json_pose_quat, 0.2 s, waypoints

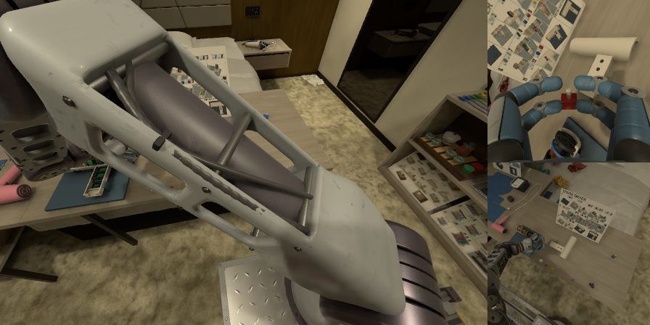R 794 429 143, 74 -40 -54, -67 -46 -58, 13, tips 18 -15 131, 18 14 130, -18 17 131, -18 -17 131. Base. Camera 292 175 559, 62 -12 -78, -20 -98 0
{"arm": {"position": [0.794, 0.429, 0.143], "rotation": [0.062, -0.709, 0.517, -0.476], "gripper": 0.013, "thumb": [0.018, -0.015, 0.131], "index": [0.018, 0.014, 0.130], "middle": [-0.018, 0.017, 0.131], "ring": [-0.018, -0.017, 0.131]}, "base": [0.000, 0.000, 0.000]}

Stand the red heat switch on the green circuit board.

{"arm": {"position": [0.788, 0.470, 0.148], "rotation": [0.047, -0.770, 0.397, -0.497], "index": [0.018, 0.014, 0.131], "middle": [-0.018, 0.001, 0.123], "ring": [-0.018, -0.001, 0.122]}}
